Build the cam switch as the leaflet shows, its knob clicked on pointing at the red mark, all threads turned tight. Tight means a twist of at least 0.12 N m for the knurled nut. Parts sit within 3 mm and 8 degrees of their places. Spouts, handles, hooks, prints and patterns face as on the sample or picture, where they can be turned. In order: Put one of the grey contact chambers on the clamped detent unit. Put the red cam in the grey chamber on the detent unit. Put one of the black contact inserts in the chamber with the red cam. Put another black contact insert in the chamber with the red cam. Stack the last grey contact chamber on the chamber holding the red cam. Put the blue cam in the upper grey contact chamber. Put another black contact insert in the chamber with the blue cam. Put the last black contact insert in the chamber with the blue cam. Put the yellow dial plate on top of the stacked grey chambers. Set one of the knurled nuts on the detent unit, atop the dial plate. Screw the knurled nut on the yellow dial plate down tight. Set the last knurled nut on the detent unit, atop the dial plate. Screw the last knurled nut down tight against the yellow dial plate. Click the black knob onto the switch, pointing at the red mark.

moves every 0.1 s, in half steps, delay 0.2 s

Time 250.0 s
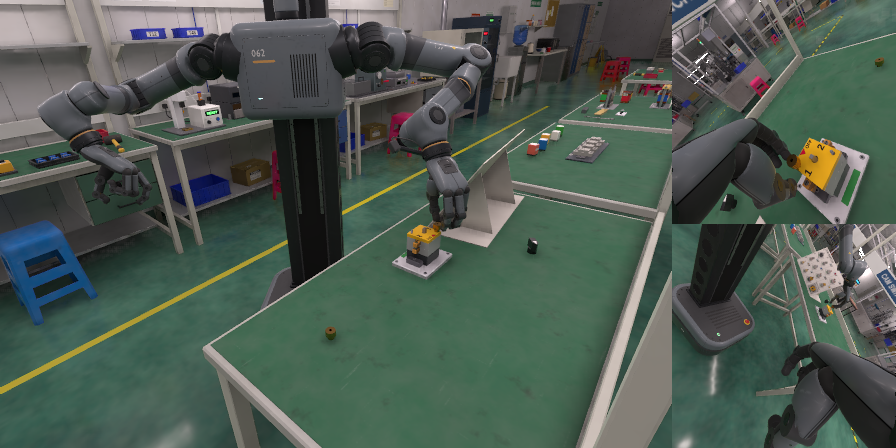C527 R367585451487596477599515507036t517510614i527582615m506544574r487540567e344537544 L554597436500600500465500594026t516472623i526428625m506430624r487460567e592526534

L463500490i499507499
L465498488
L485500475i500501500
L516500462m500506499e502498472
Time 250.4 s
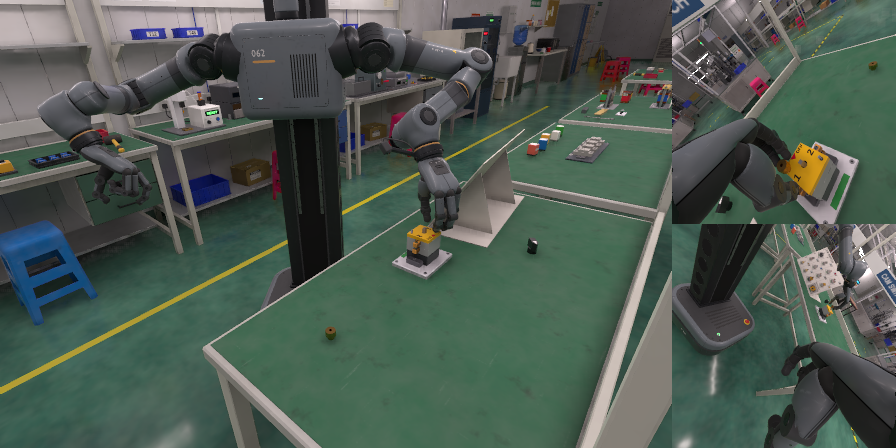C527 R367585451487596477599515507036t517510614i527582615m506544574r487540567e344537544 L548597435500600500465500594031t517476623i526430625m506426625r487460567e592529530

L526500469i500498500
L519500489m500501500
L514500505m500499500
L517500511
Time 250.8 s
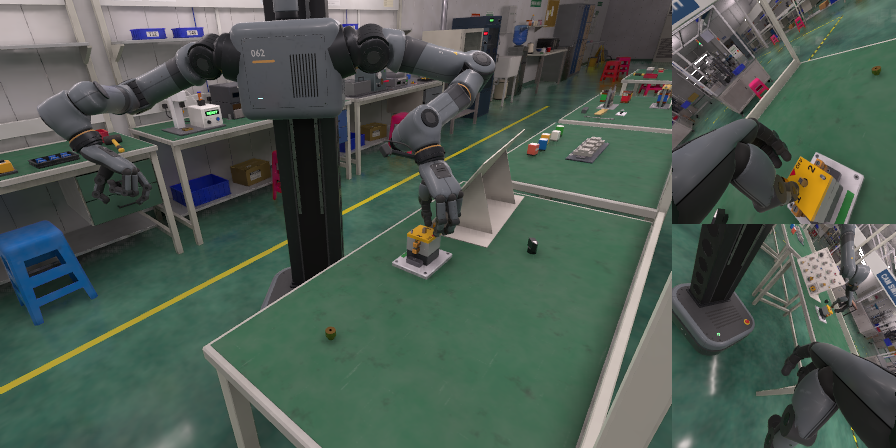C527 R367585451487596477599515507036t517510614i527582615m506544574r487540567e344537545 L549597429500600500465500594029t517476623i526431624m506430624r487460567e593530525

L522500507
L525500502t498498500
L515500520t498496500
L504500544
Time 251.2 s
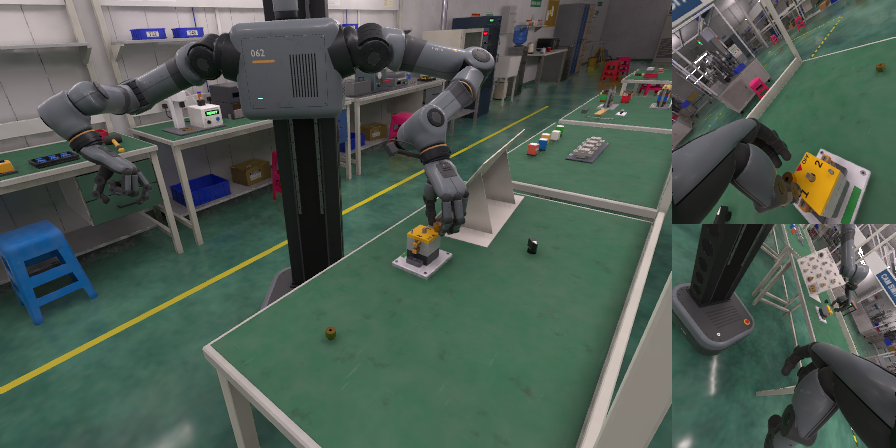C527 R367585451487596477599515507036t517510614i527582615m506544574r487540567e344537545 L552597430500600500465500594032t518478624i526430624m506430624r487460567e593528528

L491498538
L485498514t501500500
L478500497i500503500
L468502490i499506500e503506471
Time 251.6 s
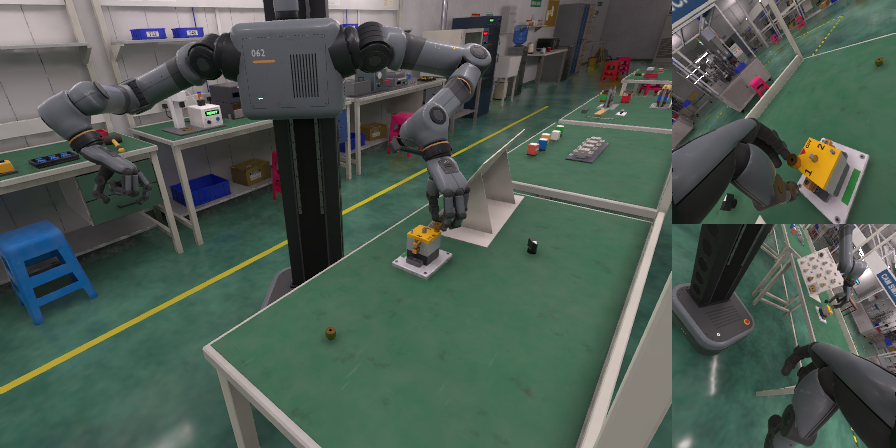C527 R367585451487596477599515507036t517510614i527582615m506544574r487540567e344537544 L554597436500600500465500594030t516476624i526428625m506430624r487460567e592526534

L463500490
L465498488i499506499
L485500475i500501499m500505499
L517500461i500499500m500506499
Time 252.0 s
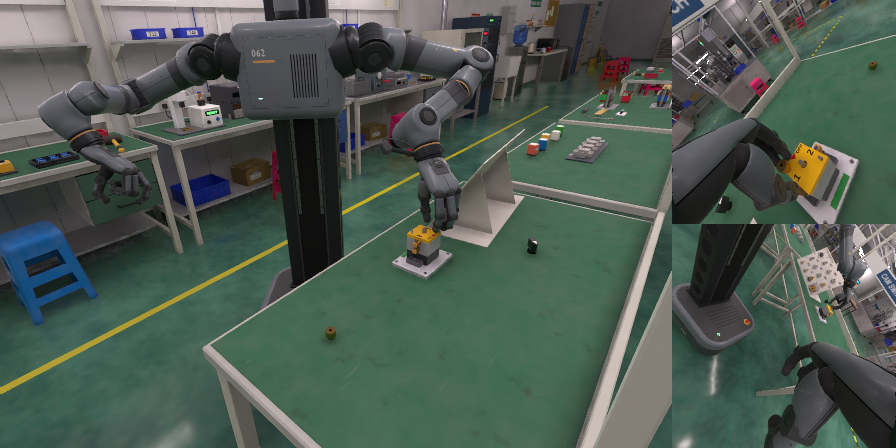C527 R368585451487596477599515507036t517510614i527582615m506544574r487540567e344537544 L549597435500600500465500594031t517476624i526429625m506428625r487460567e593528529

L526500469
L518500491m500500501
L515500506m500499500
L518500510t499500500
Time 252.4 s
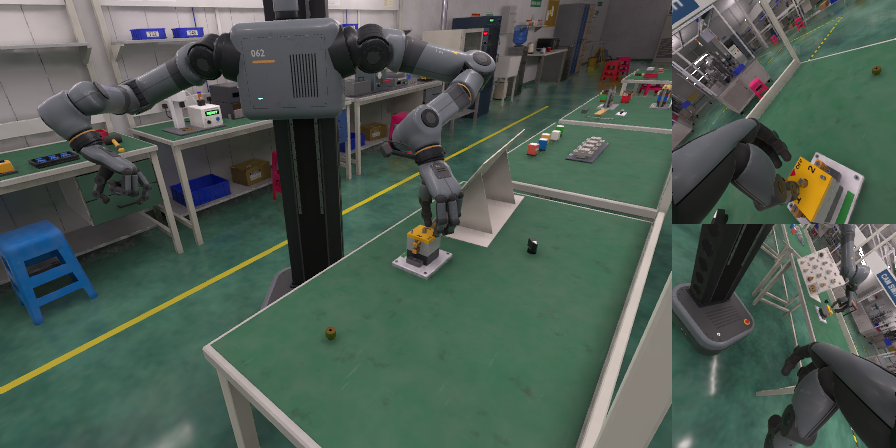C527 R367585451487596477599515507036t517510614i527582615m506544574r487540567e344537545 L549597428500600500465500594028t517476624i526431625m506431624r487460567e593530525

L522500507
L525500502t497498500
L515500520t497496499
L501500544t498495499e499482538
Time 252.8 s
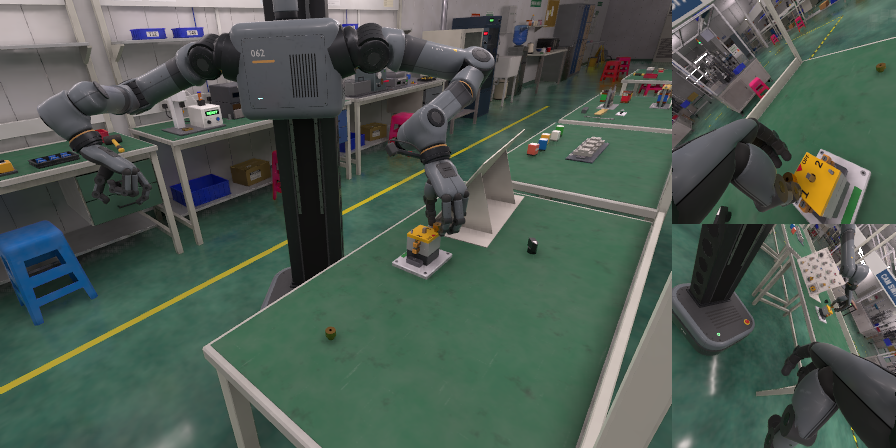C527 R367585451487596477599515507036t517510614i527582615m506544574r487540567e344537545 L552597430500600500465500594032t518479624i526431625m506430624r487460567e593527527

L490500539t500498499
L487498515t501500500
L478500497
L468502490
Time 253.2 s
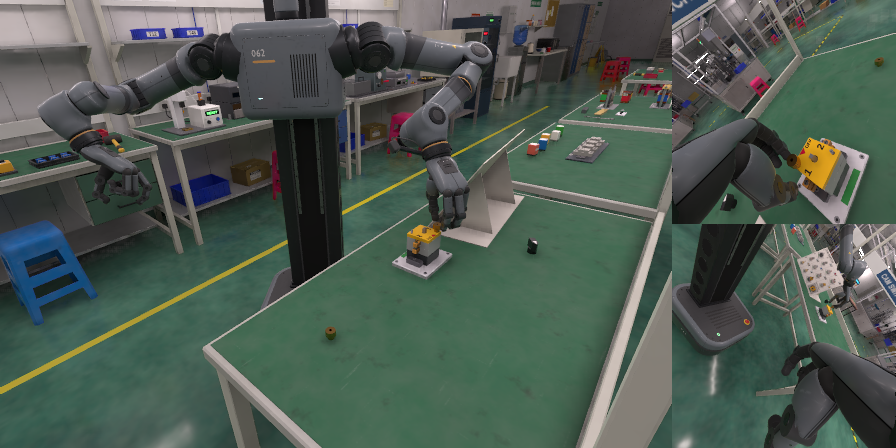C527 R367585451487596477599515507036t517510614i527582615m506544574r487540567e344537544 L554597436500600500465500594030t516476623i526427625m506430624r487460567e593525534

L462500489i499507498
L463498487i499506499
L485500475i500502499m500505499
L519500462i500499501m500506499e502498475
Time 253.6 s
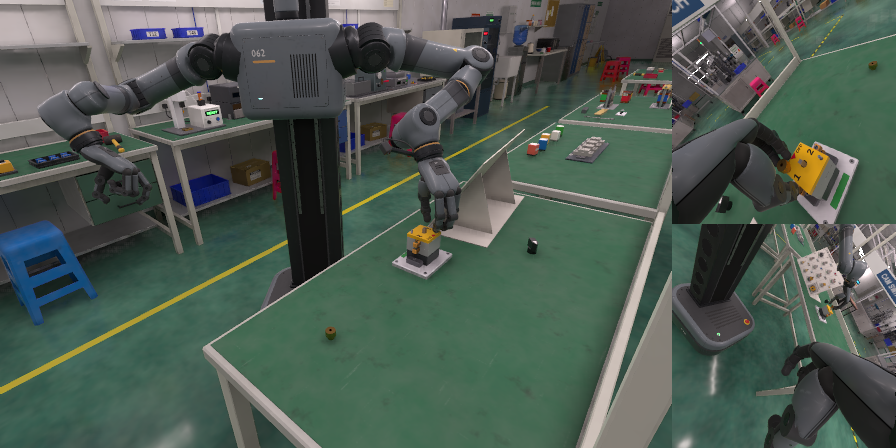C527 R368585451487596477599515507036t517510614i527582615m506544574r487540567e344537544 L549597435500600500465500594031t516476623i526428625m506428625r487460567e593528529

L527500470m500502500
L519500489
L514500505m500499500
L515498510
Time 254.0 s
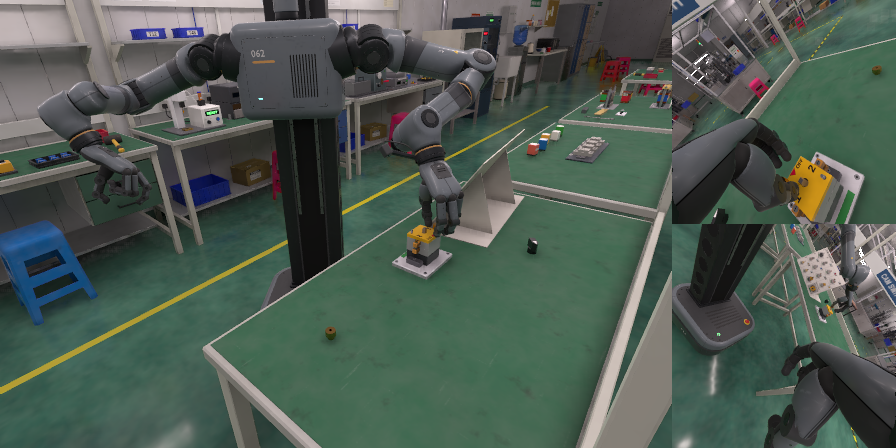C527 R367585451487596477599515507036t517510614i527582615m506544574r487540567e344537545 L549597429500600500465500594029t517476623i526431624m506431624r487460567e593529524

L514500507
Lt498498500
hold
Lt498496500
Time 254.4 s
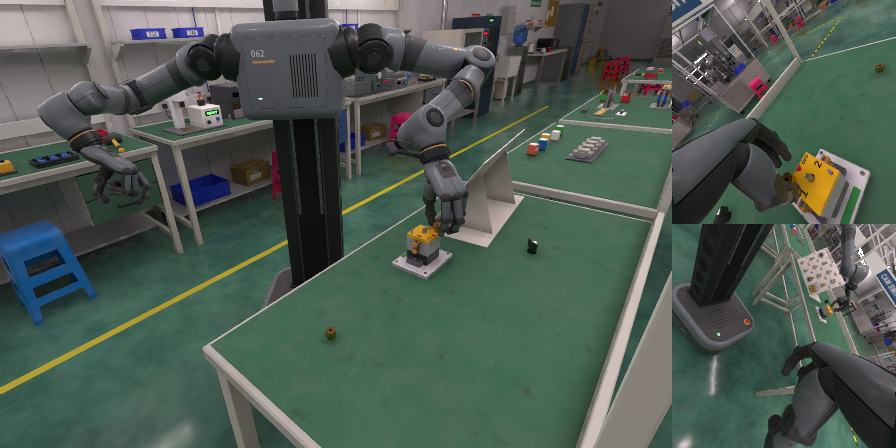C527 R367585451487596477599515507036t517510614i527582615m506544574r487540567e344537545 L552597430500600500465500594031t518478624i526431625m506430625r487460567e593527527

hold
Lt498495499
Lt499495499
Lt499494499
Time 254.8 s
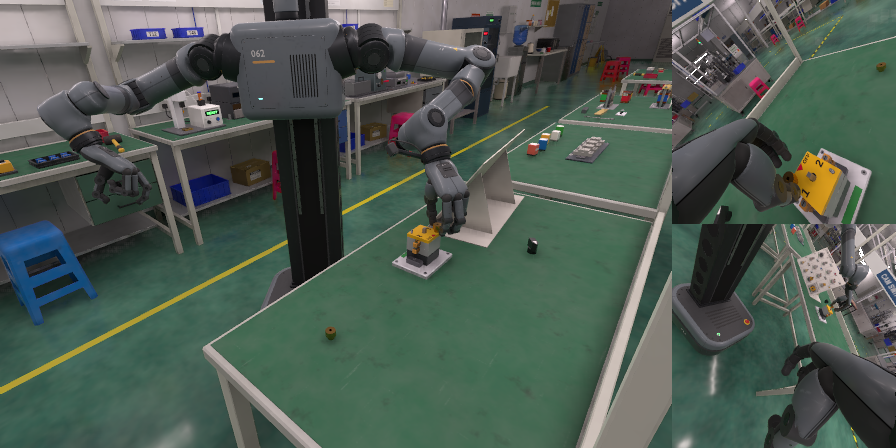C527 R367585451487596477599515507036t517510614i527582615m506544574r487540567e344537544 L552597430500600500465500594032t517479624i526431625m506430625r487460567e593527527

hold
Lt500494499
L507500497t500494498
L517500497t500493498
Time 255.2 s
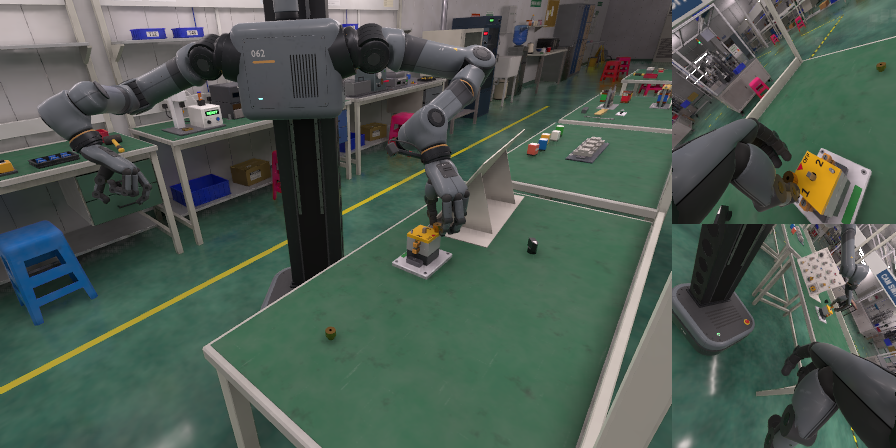C527 R367585451487596477599515507036t517510614i527582615m506544574r487540567e344537544 L552597430500600500465500594031t516478624i526431625m506430625r487460567e593527527

L517500511
L506498538
L495498543t501495499
L489500524t501502501e499492509
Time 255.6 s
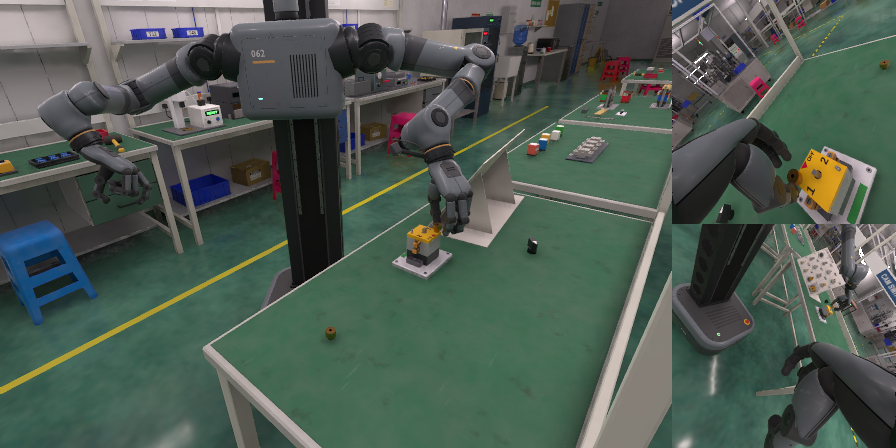C527 R367585451487596477599515507036t517510614i527582615m506544574r487540567e344537544 L554597430500600500465500594031t516478623i526431625m506430625r487460567e593526529

L480500501t501504501e502500487
L470502491i500505499
L463500490t500503501i499506498
L463500490i499506498
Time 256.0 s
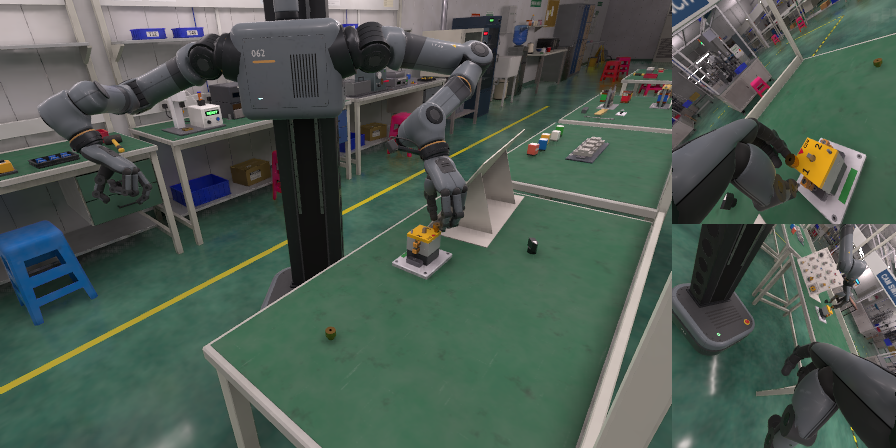C527 R367585451487596477599515507036t517510614i527582615m506544574r487540567e344537544 L552597436500600500465500594029t517474623i526425626m506430625r487460567e593524532

L477500480i500502499
L507500464i500499501m500507499
L526500465
L521500483m500501500
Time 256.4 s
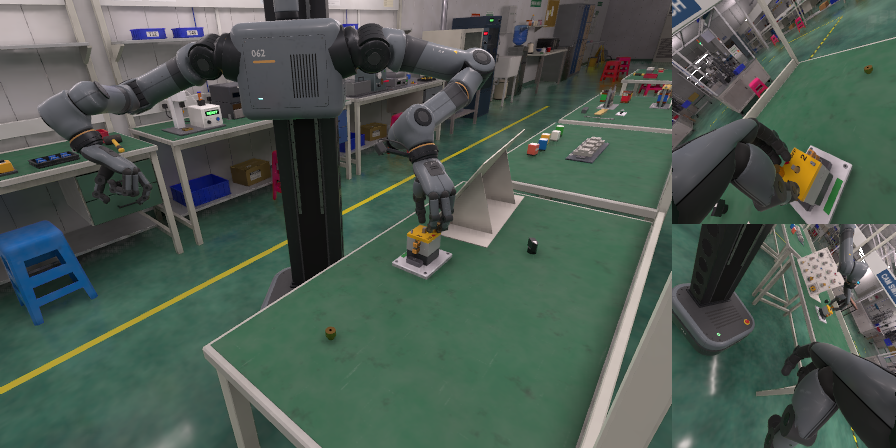C527 R367585451487596477599515507036t517510614i527582615m506544574r487540567e344537544 L546597433500600500465500594030t517477624i525432624m506428625r487460567e593529526

L513500502m500499500e503484502
L515500510e503480509
L520498509t499498499e501484513
L525500502
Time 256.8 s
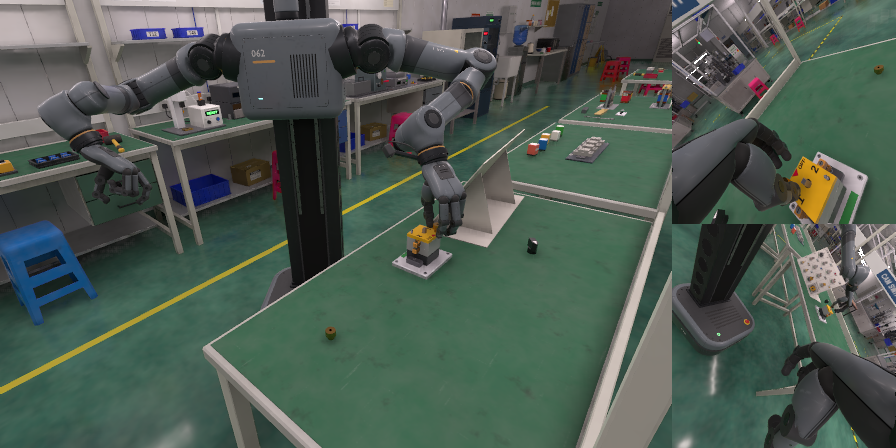C527 R367585451487596477599515507036t517510614i527582615m506544574r487540567e344537545 L550597429500600500465500594031t518478624i526430625m506431625r487460567e593527525

L520500513t498496499
L506500538
L492500543
L487498523t501500500
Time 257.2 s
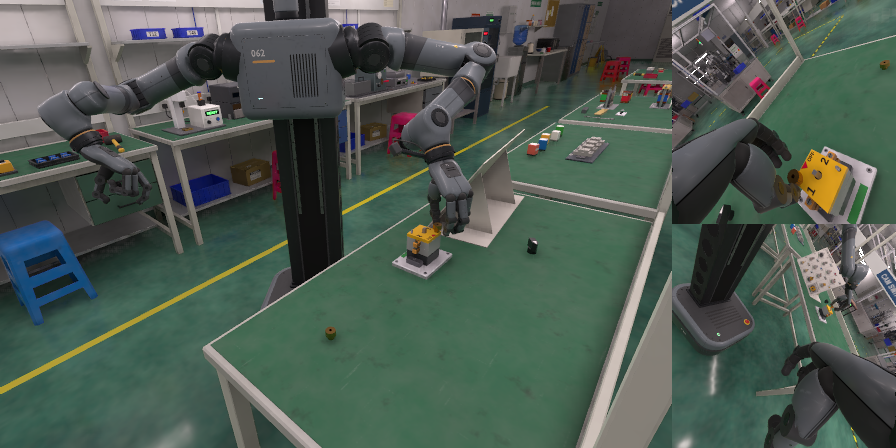C527 R367585451487596477599515507036t517510614i527582615m506544574r487540567e344537544 L554597431500600500465500594031t517478624i526430625m506430625r487460567e593524528

L482500502
L471502493i500505499
L463500490i499507498e500512464
L462498489i499507498
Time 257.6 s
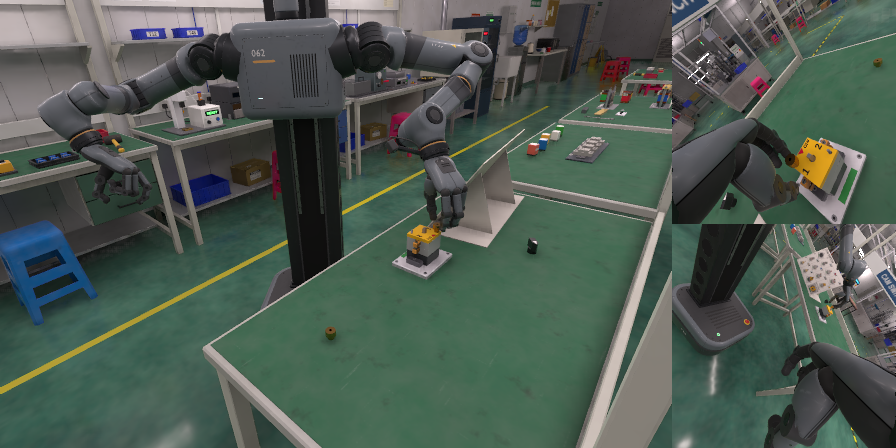C527 R367585451487596477599515507036t517510614i527582615m506544574r487540567e344537544 L553597436500600500465500594031t516476623i526425626m506430625r487460567e593524533

L476498479i500503499
L508500464i500499500m500506498
L526500465i500498501
L521500483m500501500
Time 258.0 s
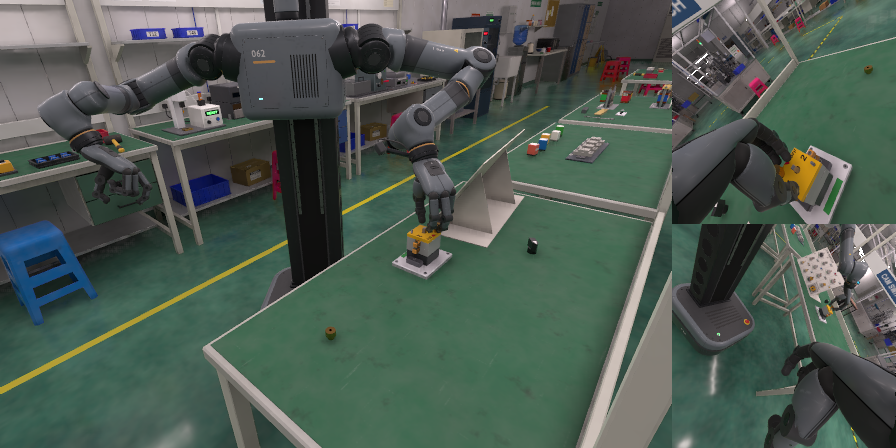C527 R368585451487596477599515507036t517510614i527582615m506544574r487540567e344537544 L546597434500600500465500594030t517476623i525432624m506426626r487460567e593528526

L514500500
L515500510
L520500509t498499500
L525500505t497498500
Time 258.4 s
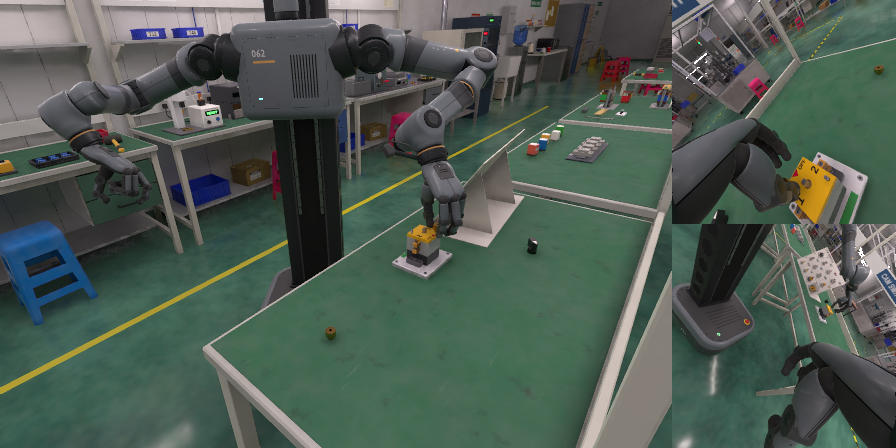C527 R367585451487596477599515507036t517510614i527582615m506544574r487540567e344537545 L550597429500600500465500594030t519477623i526430625m506431624r487460567e593527524

L522500515t497497500e502480518
L507500536t498495500
L494500542
L487500523t501500500
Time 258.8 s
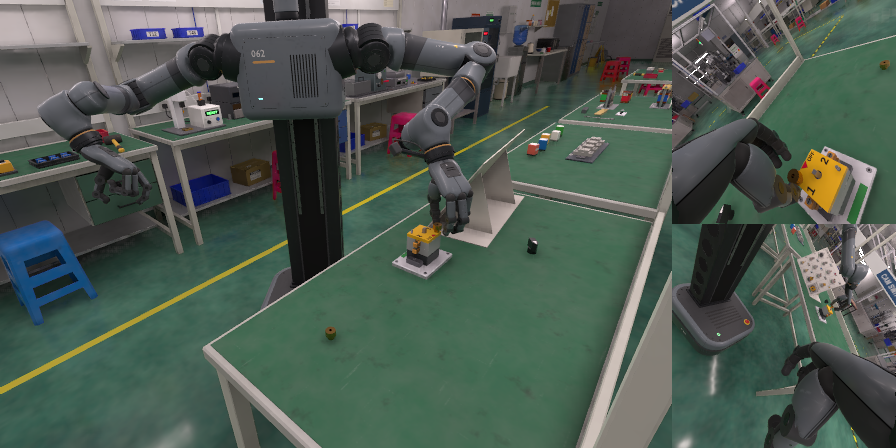C527 R367585451487596477599515507036t517510614i527582615m506544574r487540567e344537544 L554597430500600500465500594032t517479624i526430625m506431625r487460567e594524528

L481500499
L471502490
L463500487i499506499
L463498487
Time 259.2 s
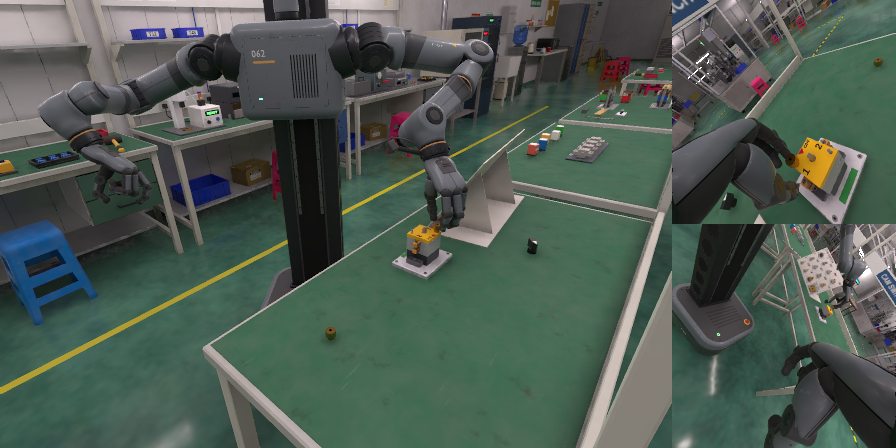C527 R368585451487596477599515507036t517510614i527582615m506544574r487540567e344537544 L553597436500600500465500594031t516476624i526426625m506431625r487460567e593524532

L478498483i500502500e498510467
L507500471i500499500
L525500471
L519500486
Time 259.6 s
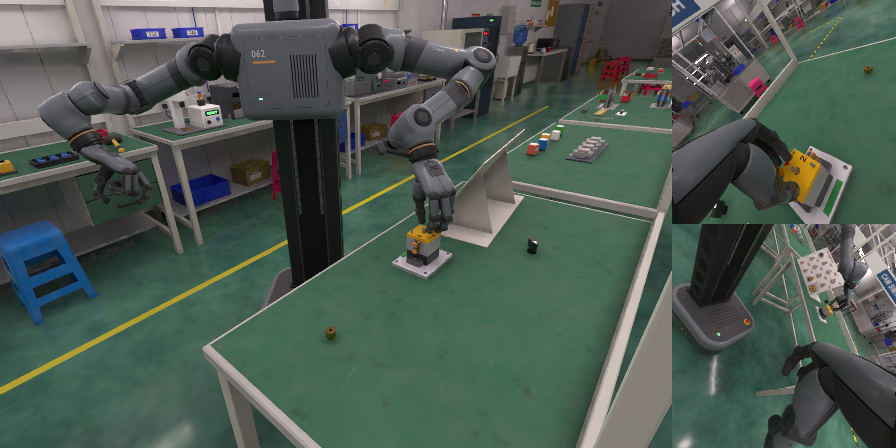C527 R367585451487596477599515507036t517510614i527582615m506544574r487540567e344537544 L546597433500600500465500594030t517476624i525431624m506427625r487460567e593527525

L515500503
L515500510
L513500509
hold
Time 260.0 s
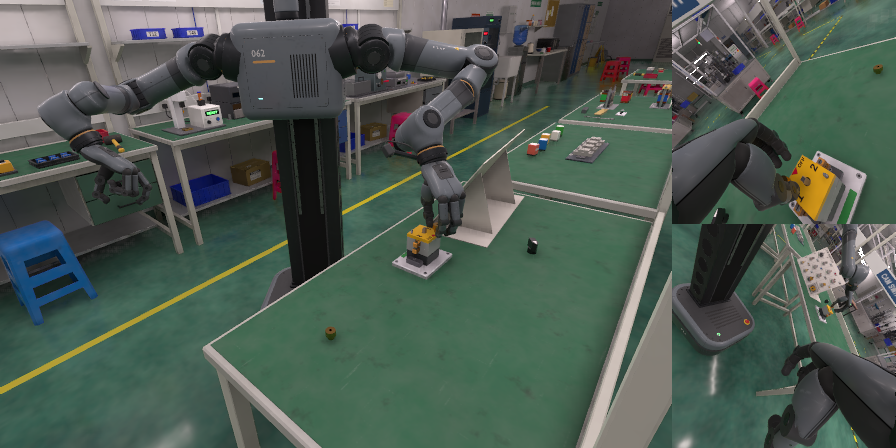C527 R367585451487596477599515507036t517510614i527582615m506544574r487540567e344537545 L550597429500600500465500594030t517477624i526430624m506430625r487460567e593526524

hold
Lt499499499
Lt499498499
L506498499
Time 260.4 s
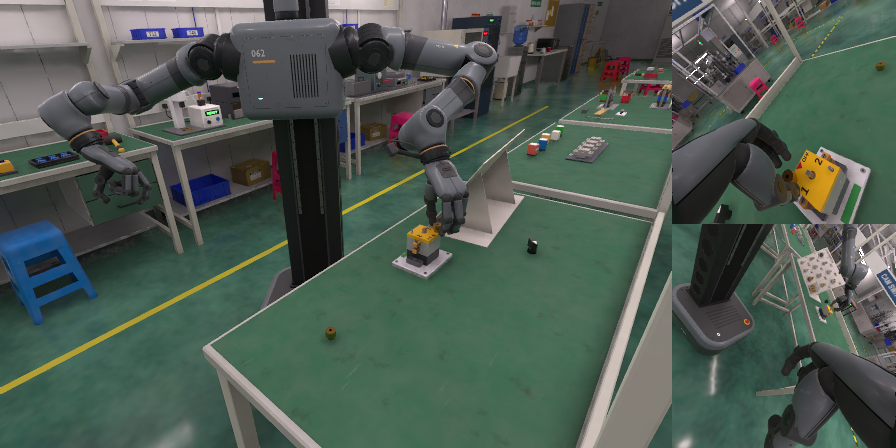C527 R367585451487596477599515507036t517510614i527582615m506544574r487540567e344537544 L552597430500600500465500594031t517478624i526430624m506430625r487460567e594525526

L516498498
L517500511t500497500
L508500532
L497500537
L489500519t500501500e500494507
